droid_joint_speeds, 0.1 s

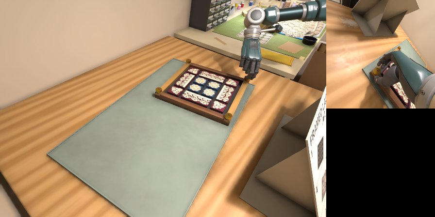R joints 79 60 -92 87 125 -81 -97, 470 -230 64, -2 5 -100, -46 89 5, 32, tips 15 23 124, 24 71 125, 7 70 125, -10 40 66, -21 39 59. Torso joints 610. Base. Camera 365 607 522, 40 -63 -66, -83 -56 3

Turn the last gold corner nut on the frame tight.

[0.09, -0.63, -0.12, -0.38, -0.45, -1.10, -1.55, 0.67, 0.000, 0.000, 0.000, 0.000, 0.000, 0.000, 0.000, 0.000, 0.000, 0.000, 0.000, 0.000, 0.000, 0.000, 0.000, 0.014, 0.000, 0.000, 0.00]
